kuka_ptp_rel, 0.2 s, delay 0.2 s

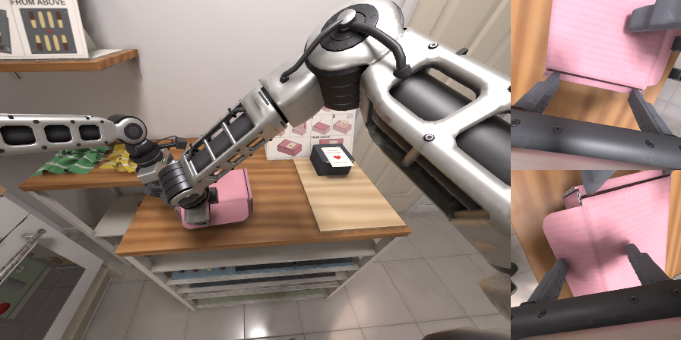R joints 110 -9 -125 96 79 -57 20, 432 73 72, 44 0 -90, 90 0 44, 84. L joints 103 36 -121 86 113 -60 -49, 500 161 81, 0 -21 -98, -100 0 0, 98. Torso joints 448. Base. Head -10 42. Camera 120 -15 468, 73 -13 -67, -17 -98 0

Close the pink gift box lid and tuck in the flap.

R: PTP_REL {A1 -1.82, A2 3.13, A3 3.81, A4 -3.62, A5 10.71, A6 -0.28, A7 -12.52}
R: GRIP(95.0)
L: PTP_REL {A1 0.08, A2 0.02, A3 -0.01, A4 0.11, A5 -0.03, A6 -0.01, A7 0.11}
L: GRIP(98.1)
